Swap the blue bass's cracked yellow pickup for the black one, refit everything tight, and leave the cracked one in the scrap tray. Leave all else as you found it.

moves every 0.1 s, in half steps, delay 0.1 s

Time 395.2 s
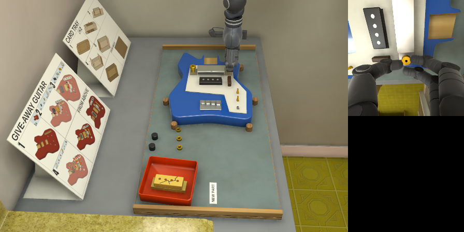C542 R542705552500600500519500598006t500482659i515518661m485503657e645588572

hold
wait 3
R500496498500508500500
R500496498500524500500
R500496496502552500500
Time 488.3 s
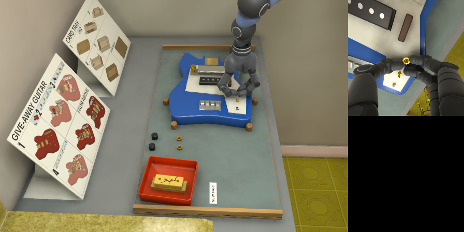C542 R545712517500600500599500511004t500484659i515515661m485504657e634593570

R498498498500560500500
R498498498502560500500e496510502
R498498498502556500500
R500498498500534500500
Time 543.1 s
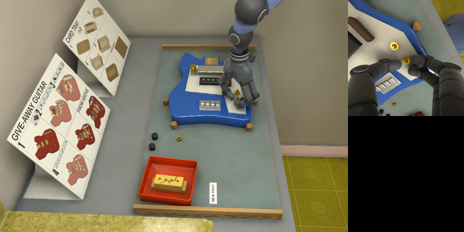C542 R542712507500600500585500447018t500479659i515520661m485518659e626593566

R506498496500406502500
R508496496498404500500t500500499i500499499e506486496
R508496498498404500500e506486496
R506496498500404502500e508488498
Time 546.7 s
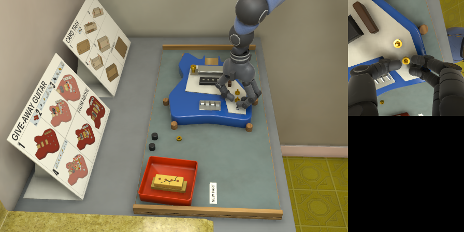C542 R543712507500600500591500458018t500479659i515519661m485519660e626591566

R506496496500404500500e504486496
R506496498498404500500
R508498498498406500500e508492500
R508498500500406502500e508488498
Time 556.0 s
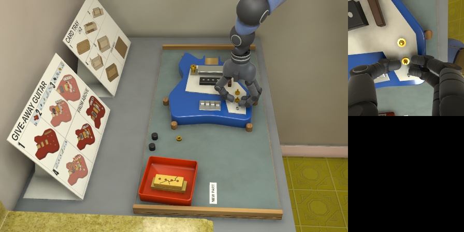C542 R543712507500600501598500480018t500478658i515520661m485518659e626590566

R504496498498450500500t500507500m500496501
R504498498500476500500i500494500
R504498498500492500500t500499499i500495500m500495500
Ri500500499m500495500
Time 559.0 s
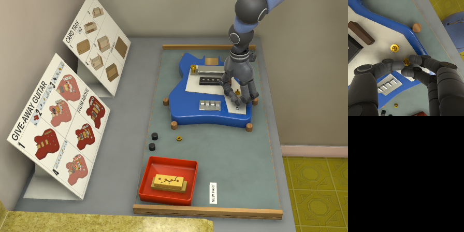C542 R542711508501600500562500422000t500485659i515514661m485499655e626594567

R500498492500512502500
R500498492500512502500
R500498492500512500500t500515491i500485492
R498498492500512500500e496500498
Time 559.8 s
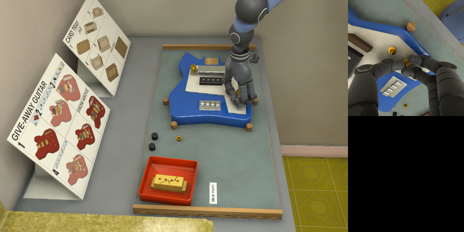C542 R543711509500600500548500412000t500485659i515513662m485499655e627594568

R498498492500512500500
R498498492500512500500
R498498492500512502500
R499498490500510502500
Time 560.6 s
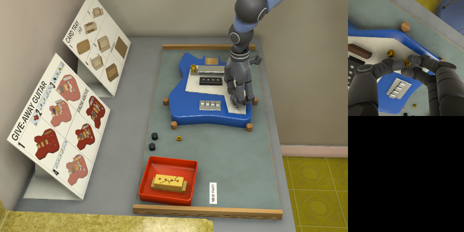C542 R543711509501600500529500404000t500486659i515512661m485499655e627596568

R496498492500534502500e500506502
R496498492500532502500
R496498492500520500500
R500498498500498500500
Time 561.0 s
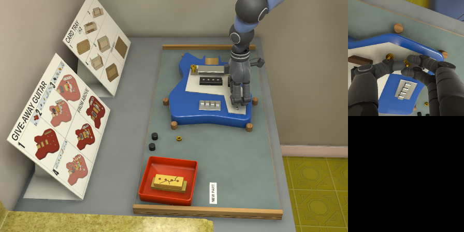C542 R543711509501600501511501401000t500486658i515511661m485499655e626596568

hold
Rt500515491i500485492m500496499
R500498496
hold
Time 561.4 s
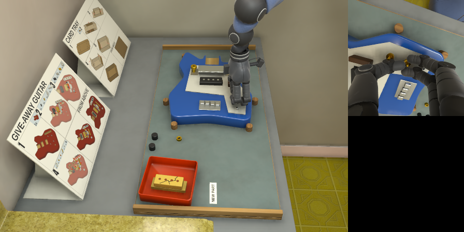C542 R543711509501600501514501401000t500487659i515511662m485499656e627596568

hold
R500498496500510502500
R500498496500520502500
Rt500515490i500484491m500495497
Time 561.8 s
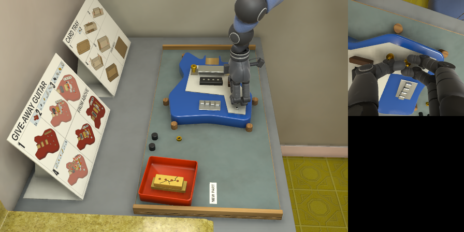C542 R543711509501600501510501401000t500487659i515511662m485499656e626596568

hold
R502500496498514504500
hold
hold
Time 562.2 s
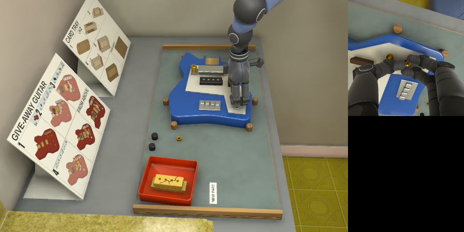C542 R543711509502600502510501401000t500487659i515511662m485499656e625595567

R496502494496506506500m500495497
R493504490496496508500t500511492i500489492m500500499
R491504489496488506500t500501497i500499496m500511502
R493504490496476504500t500494500i500507498m500514503e504504502
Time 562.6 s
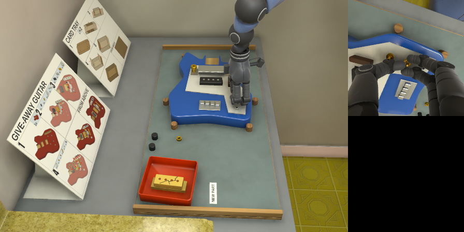C542 R543711509500600501517501401000t500487659i515511661m485501656e626596568

R493502488498448502500t500492500i500509499m500514503e502496500
R495498486498418502500t500492501i500510500m500513502e500494498
R497496486498406502500i500510501m500512502e502492498
R505498490500404502500t500499500i500504501m500508502e502490496
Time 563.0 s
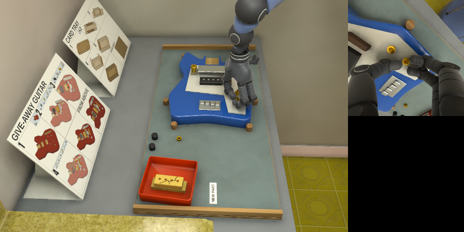C542 R541712507500600499571500430019t500478659i515521660m485517659e626594567

R508498494500406502500t500501500i500500501m500506502e504490498
R508496496500406500500i500498500e504490498
R506496498500414500500i500498500m500499500e502492498
R504498498500442500500
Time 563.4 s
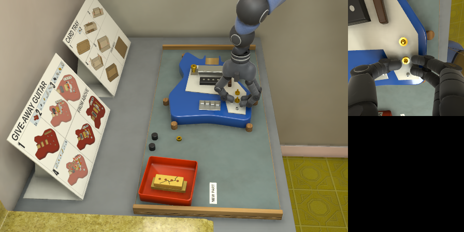C542 R543712507500600499599500488019t500479659i515519660m485520660e626591566

R502496498500472500500
hold
hold
Rt500501500i500498500m500498500
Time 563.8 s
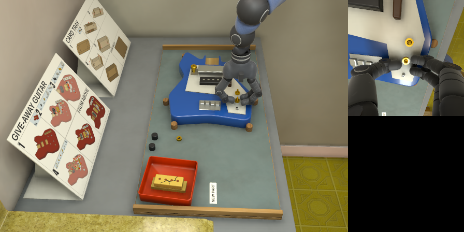C542 R543712507500600499600500495018t500479659i515519660m485519660e627590566

Rt500505500i500495500m500495500
Ri500495500
Rt500504500i500495500m500495500
Rt500499500i500495500m500495500
R502498496i500499500m500495500
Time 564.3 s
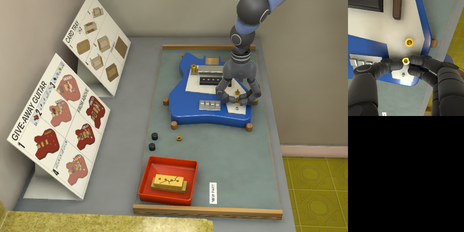C542 R543712507500600499600500495009t500483659i515514661m485513660e627590566

Ri500500499m500495500
Rm500495500
Rt500504499i500496499m500499499
Rt500504498i500496499
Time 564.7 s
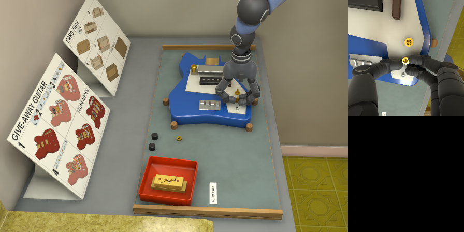C542 R543712506500600499600500495007t500482659i515514660m485508660e627591566

Rt500504498i500495499m500500499
Rt500504498m500499499
Rt500505498i500494498
Rt500505497m500498499
Rt500506497i500493497
Rm500498499
R500498498500506500500t500507496i500492496m500498499
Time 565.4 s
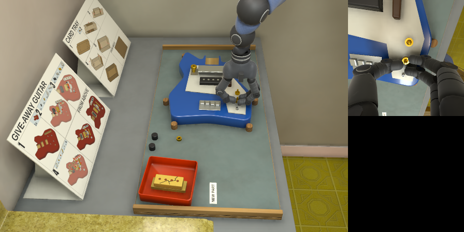C542 R543712506500600499600500494005t500483659i515514661m485506658e627590566

R500498498500512500500i500491496m500498499
R500498498500520500500
R500498498500530500500t500508496e502506504
R500498498500534500500t500509495i500490495m500498499
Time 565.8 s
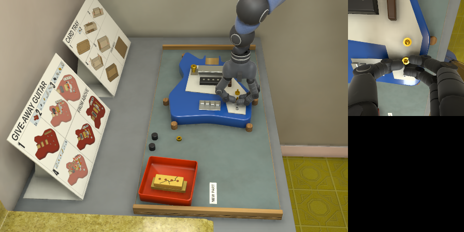C542 R543712507500600499598500480004t500483659i515514661m485505657e627591566

R500498498500532500500
R500500498500526500500t500510494i500489494
R500500498502518500500i500488494m500499499
R502496498500492500500m500499499
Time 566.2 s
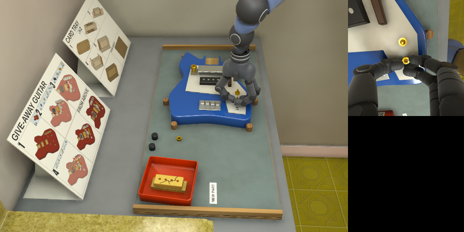C542 R542712507500600499592500462004t500483659i515515661m485504657e626592567

Rt500511493m500498499
Rt500512493i500486493m500497499
Ri500485493
Rt500513492i500485492
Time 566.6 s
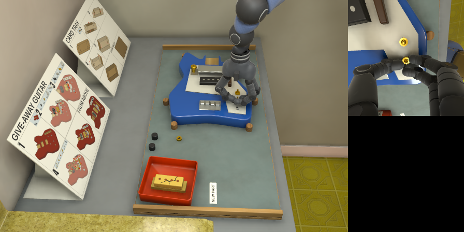C542 R543712507500600499595499468002t500484659i515515662m485501655e627592567

R502498496500504500500t500510495i500487494m500501502
R500498498500514500500t500508495i500488494m500503502
R500498498500516500500t500509495i500487494m500502501
Rt500510494i500486493m500500499
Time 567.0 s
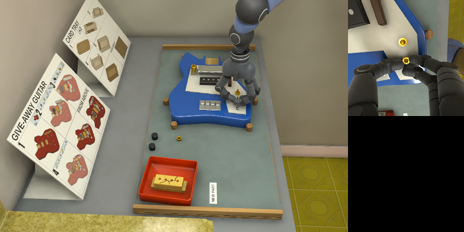C542 R542712507500600498592499461003t500484660i515515662m485503657e627593567

Rt500512493i500485492m500498499
R502498496502502500500t500513492i500484491m500497498
Rt500515491i500482490m500496498
Rt500515490
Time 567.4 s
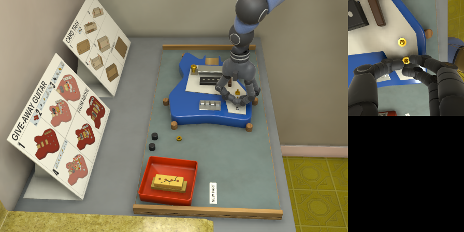C542 R542712507500600499592499460001t500484660i515515662m485500655e626592567

Rt500508496i500490496m500499500
R502500496502502500500t500499500i500499500m500502501
Rt500498500i500501500m500504501
R502498496t500497500i500503500m500505501
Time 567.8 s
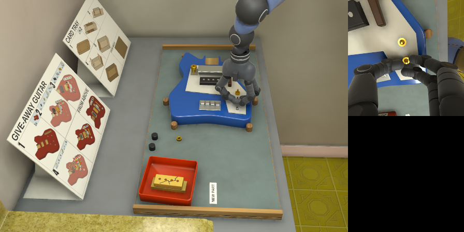C542 R543712507500600500592500460003t500483660i515515662m485501656e626592566

R502486498t500496500i500505500m500505501
R500468498t500493500i500508500m500513502
R490456491500498502500t500495499i500506499m500515503e503476490
R473452478500494502500i500503499m500514503
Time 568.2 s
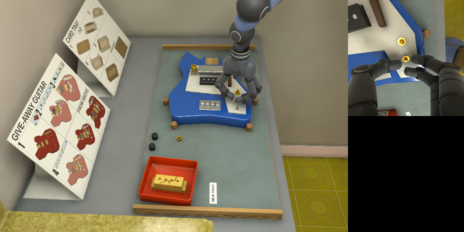C542 R542706506500600500592500460018t500477660i515522662m485512658e627589566

R452462463502490500500t500500499m500509502
R433482452502488498500i500499499
R421496445500486500500
R421498445500484500500e427496448
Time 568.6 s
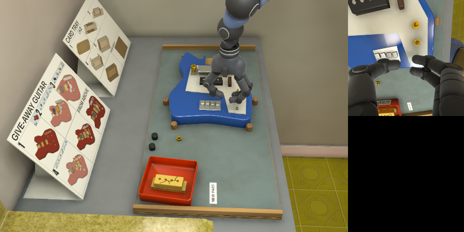C542 R528702497500600500595500468022t500477659i515522661m485521659e613585556

R423496446500484502500e427494442
R423496444500484502500e431498444
R421496443500484502500e431504442
R421498443500484502500e431506438
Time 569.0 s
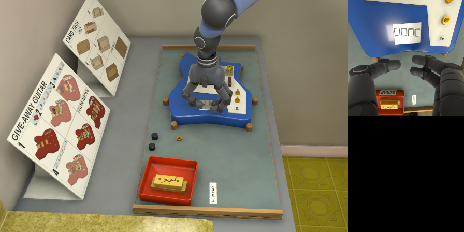C542 R511702486501600500598499480022t500477659i515522660m485521660e597584543

R423500446500484502500e435508438
R425502446500486502500e438510436
R437518454500488502500
R458540468500492502500
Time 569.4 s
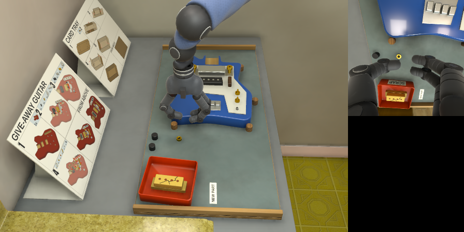C542 R494704475501600500600499491022t500477659i515522660m485521660e584585529

R479554483500496502500
R494554494500498502500
R500544496
R502534496
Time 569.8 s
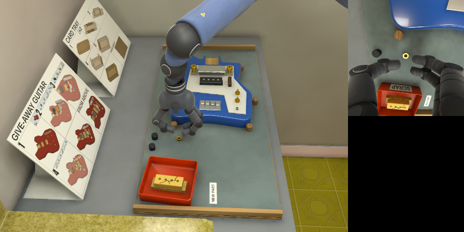C542 R491715473501600500600499493022t500477659i515522660m485521660e579593527

R502520498
R502508498
hold
hold
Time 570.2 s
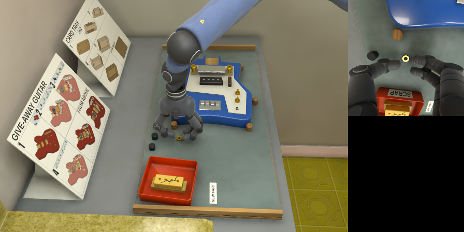C542 R491718473500600500600500493022t500477659i515522660m485521660e578595528

hold
R500500496
R500506496t500501500
R500508496t500503499i500498499m500499500
R500508496t500501500i500499500m500501501
R500506498t500502499i500498499m500499500
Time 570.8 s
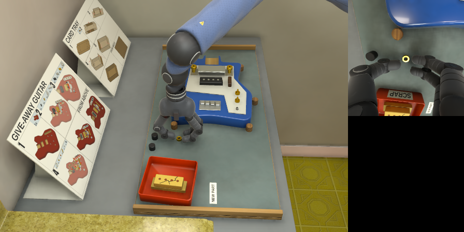C542 R491720472500600500600500493020t500478658i515521660m485521660e577596528

R502506498t500504499i500497499m500497499
R502506498t500500501i500499500m500499500
R502508498t500499501e494504496
hold
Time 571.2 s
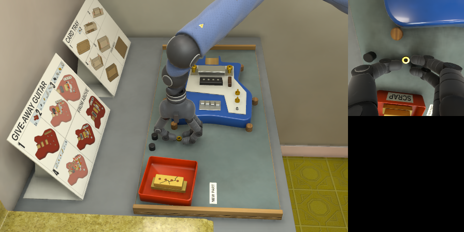C542 R491722473500600500600500493017t500480659i515519660m485519660e577597528

hold
hold
Rt500504500i500496500m500496500
Rt500505500i500495500m500495500
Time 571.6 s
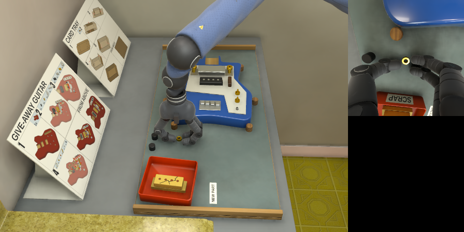C542 R491723473500600500600500493018t500479659i515519660m485519660e577596527

Rt500505500
Rt500504500i500495500m500495500
Rt500499500i500500501m500495500
hold
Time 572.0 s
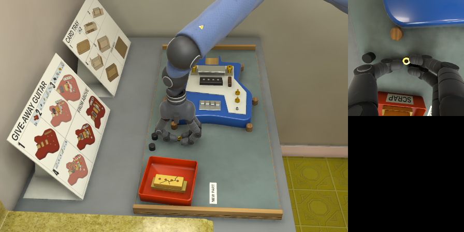C542 R491722473500600500600500493009t500483659i515515661m485512660e577596527

Ri500500499m500495500
Rm500495500
Rt500502499i500498499m500500499
Rt500504498i500496499m500500499
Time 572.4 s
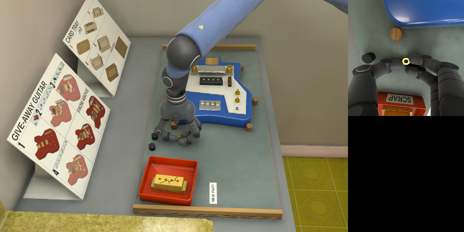C542 R491723473500600500600500493007t500482659i515515660m485508660e577596527

Rt500506500i500495500m500498500
Rt500501499i500499499m500499500
Rt500503498i500498498m500498499
Rt500504497i500496497m500498499
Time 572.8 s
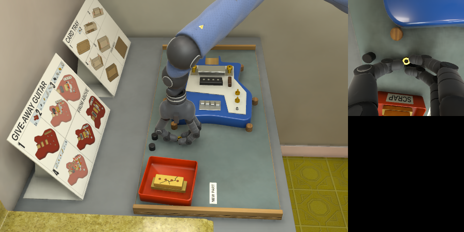C542 R491723473500600500600500493006t500484659i515515660m485507659e577596527

hold
Ri500495498m500498500
hold
hold
R500478498t500504498i500494498m500499500
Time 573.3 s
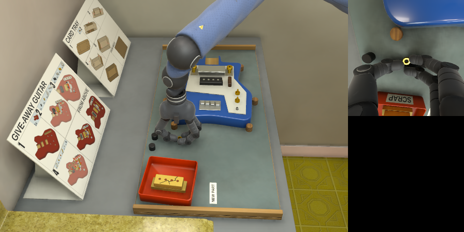C542 R491723473500600500600500493004t500484659i515516660m485505659e577596527

R500454498
R504430498
R512420501500496500500
R535426512500482500500
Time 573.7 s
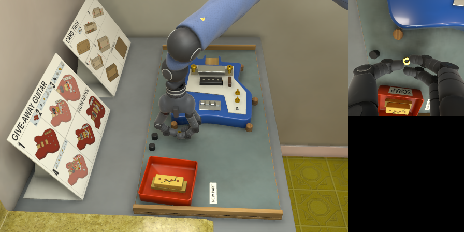C542 R492710473500600500600500494004t500484659i515516661m485505659e581589528

R563442524500470500500
R582468533500462500500e561466548
R590488537500458498500e563474552
R594498537500456498500e565484554
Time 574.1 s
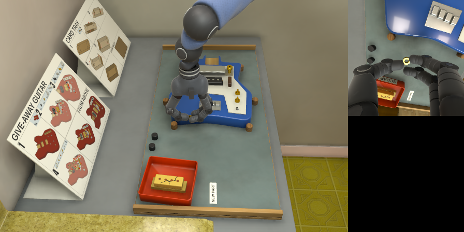C542 R508702480499600500598501521004t500484659i515516661m485505659e595581538

R596500538500456498500e569488556
R596498536500456498500e571490554
R592496535500458498500e569492552
R586496533500460498500e567496548
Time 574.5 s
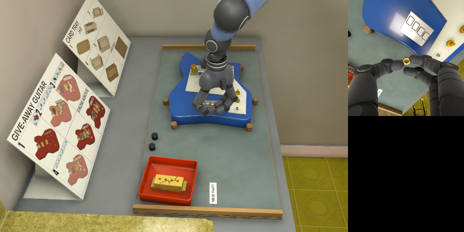C542 R526702487499600500587501549004t500484659i515516661m485505659e611577549

R577498528500464498500t500505498i500493496e562498542
R565506524500470498500e550504535
R551512519500476498500e536508528
R531518512500486498500e517512519
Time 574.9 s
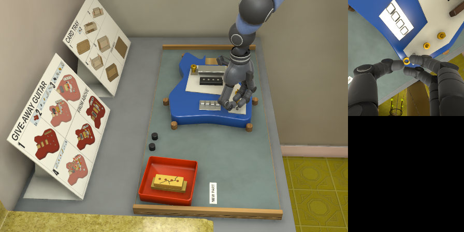C542 R542704493499600500572501569004t500484659i515516661m485505659e623577557

R516522505500494498500
R506516498
hold
hold
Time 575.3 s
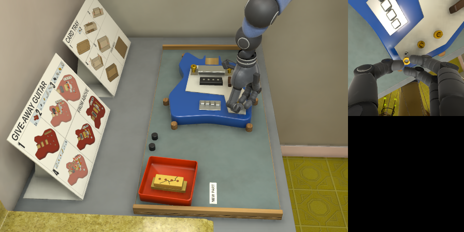C542 R545708495500600500569500573004t500484659i515516661m485505659e623579558

hold
R500496498
hold
hold
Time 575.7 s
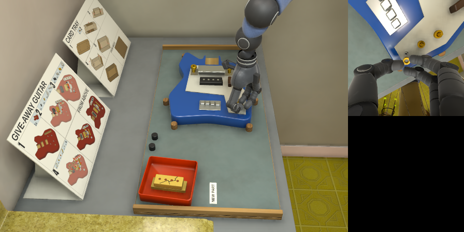C542 R545707495500600500569500572004t500484659i515516661m485505659e623579558

R498496498
hold
hold
hold
R496502502
